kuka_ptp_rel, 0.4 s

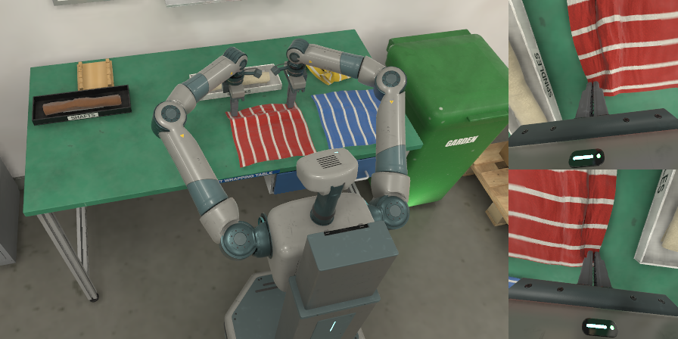R joints 117 20 -109 78 -63 87 -37, 674 -106 874, 0 0 -100, 100 0 0, 4. L joints 113 23 -101 80 -69 92 -35, 670 123 874, 0 0 -100, -100 -1 0, 3. Torso joints 444. Base. Camera -575 408 2195, 58 -18 -80, -23 -97 5

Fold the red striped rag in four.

R: PTP_REL {A1 0.15, A2 0.37, A3 0.02, A4 1.19, A5 -0.06, A6 -0.32, A7 0.78}
R: GRIP(0.0)
L: PTP_REL {A1 0.18, A2 0.38, A3 0.17, A4 1.06, A5 0.12, A6 -0.11, A7 0.74}
L: GRIP(0.0)
